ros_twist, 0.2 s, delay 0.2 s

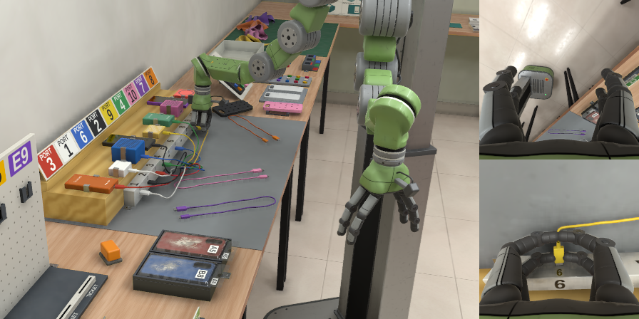R 332 -610 17, 3 0 -100, 48 88 1, 0, tips 18 -6 130, 18 4 131, -18 12 130, -18 -13 129. L 246 579 255, 0 0 -100, 100 10 0, 126, tips 18 74 147, 18 -74 147, -18 -74 147, -18 74 147. Base. Camera 845 1562 893, -27 -87 -41, -96 28 3

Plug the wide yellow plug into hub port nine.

right_twist: {linear: {x: -0.018, y: 0.007, z: -0.003}, angular: {x: 0.00, y: 0.00, z: 0.00}}
right_gripper: {position: 0.000}
right_thumb: {thumb_x: 0.000, thumb_y: 0.000, thumb_z: 0.000}
right_index: {index_x: 0.000, index_y: 0.000, index_z: 0.000}
right_middle: {middle_x: 0.000, middle_y: 0.000, middle_z: 0.000}
right_ring: {ring_x: 0.000, ring_y: 0.000, ring_z: 0.000}
left_twist: {linear: {x: 0.002, y: -0.002, z: 0.000}, angular: {x: 0.00, y: 0.00, z: 0.00}}
left_gripper: {position: 0.126}
left_thumb: {thumb_x: 0.000, thumb_y: 0.000, thumb_z: 0.000}
left_index: {index_x: 0.000, index_y: 0.000, index_z: 0.000}
left_middle: {middle_x: 0.000, middle_y: 0.000, middle_z: 0.000}
left_ring: {ring_x: 0.000, ring_y: 0.000, ring_z: 0.000}
cmd_vel: {linear: {x: 0.002, y: -0.001}, angular: {z: 0.00}}
